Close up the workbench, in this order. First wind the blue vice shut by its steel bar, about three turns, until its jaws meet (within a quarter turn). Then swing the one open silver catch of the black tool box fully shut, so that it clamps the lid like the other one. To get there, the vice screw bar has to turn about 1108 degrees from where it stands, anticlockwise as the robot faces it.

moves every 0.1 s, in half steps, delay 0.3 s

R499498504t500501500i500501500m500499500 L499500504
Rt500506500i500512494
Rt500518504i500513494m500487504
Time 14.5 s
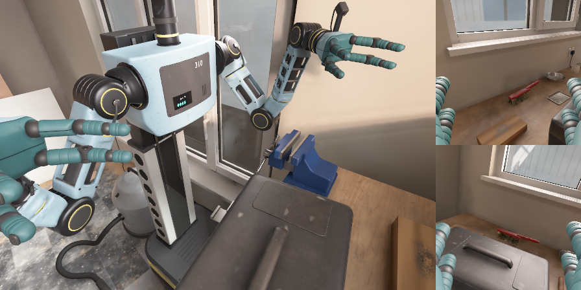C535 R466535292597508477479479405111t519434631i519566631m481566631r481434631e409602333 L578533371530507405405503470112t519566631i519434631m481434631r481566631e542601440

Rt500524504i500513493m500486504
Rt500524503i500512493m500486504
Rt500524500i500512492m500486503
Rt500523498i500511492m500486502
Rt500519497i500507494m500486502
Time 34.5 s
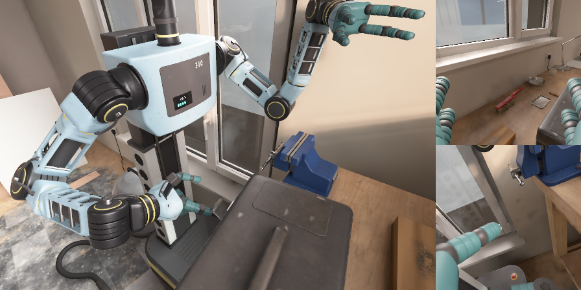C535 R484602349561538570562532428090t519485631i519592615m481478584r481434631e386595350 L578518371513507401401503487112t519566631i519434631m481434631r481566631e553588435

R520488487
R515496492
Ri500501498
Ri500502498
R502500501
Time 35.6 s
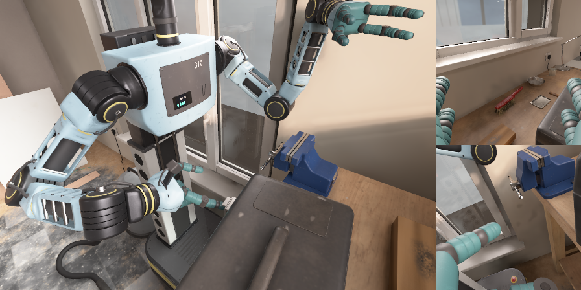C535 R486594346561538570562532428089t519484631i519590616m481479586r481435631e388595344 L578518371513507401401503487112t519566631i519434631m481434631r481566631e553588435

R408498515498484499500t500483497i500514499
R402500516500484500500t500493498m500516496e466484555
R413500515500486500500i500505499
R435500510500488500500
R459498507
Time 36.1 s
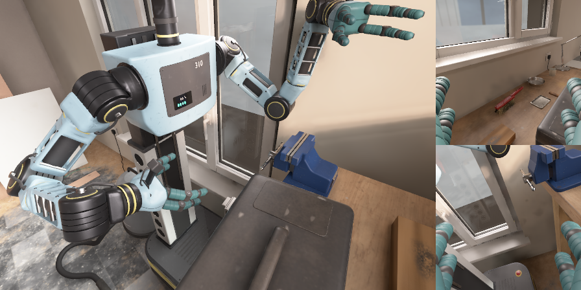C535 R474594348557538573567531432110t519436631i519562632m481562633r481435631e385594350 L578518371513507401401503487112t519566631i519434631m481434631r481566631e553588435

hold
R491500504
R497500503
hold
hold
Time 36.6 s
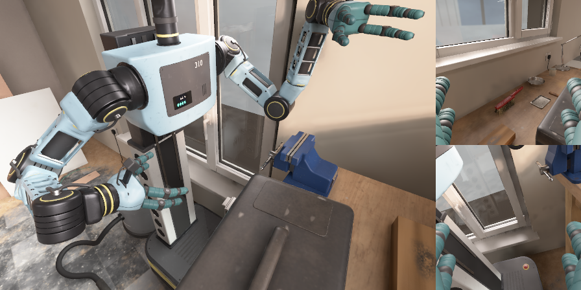C535 R464594349552538576570531436111t519434631i519566631m481566631r481434631e381592358 L578518371513507401401503487112t519566631i519434631m481434631r481566631e553588435

hold
hold
hold
R501498504
hold
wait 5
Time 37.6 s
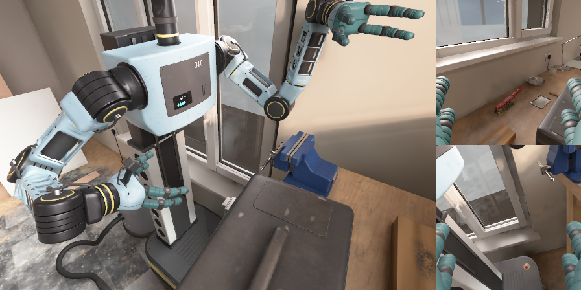C535 R464594349552538577571532437111t519434631i519566631m481566631r481434631e381592358 L578518371513507401401503487112t519566631i519434631m481434631r481566631e553588435

hold
hold
hold
hold
hold
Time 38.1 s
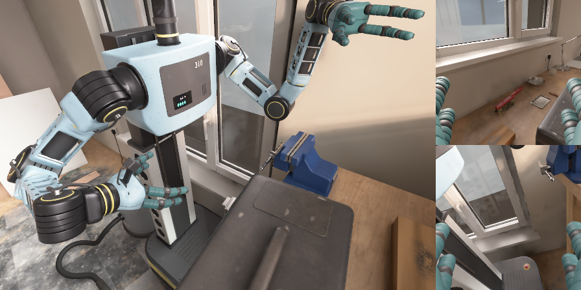C535 R464594349552538577571532437111t519434631i519566631m481566631r481434631e381592358 L578518371513507401401503487112t519566631i519434631m481434631r481566631e553588435

done
